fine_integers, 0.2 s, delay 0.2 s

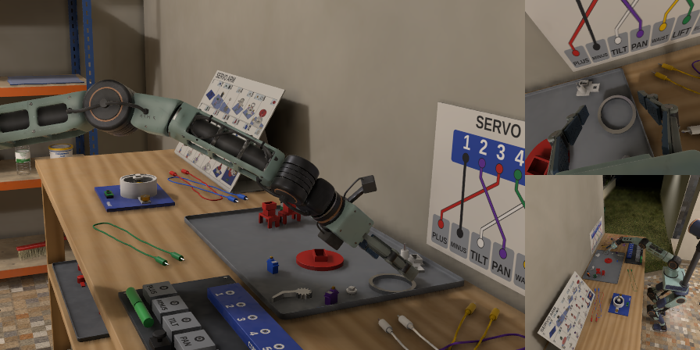R 817 -373 57, 76 0 -65, -1 -100 0, 106. Base. Camera 95 -1373 540, 39 88 -25, 91 -40 1
81731,-37314,5659,-28525,106,-13157,10640,0,0,0

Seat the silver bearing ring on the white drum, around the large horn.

81714,-36242,5734,-28524,106,-13162,6645,-14,0,0
